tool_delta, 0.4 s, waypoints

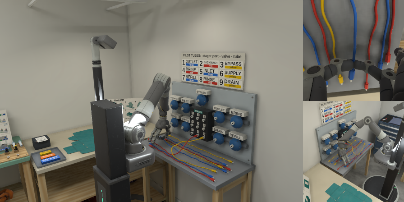R 60 769 1860, -6 100 0, -88 -5 -46, 0, tips 0 -12 157, 30 104 172, 0 7 160, -30 99 175. Base. Camera 810, -1 23 97, 100 4 0

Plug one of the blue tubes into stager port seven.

R527492435503497531500t500511494i500492504m500480487r500496501 B500500500
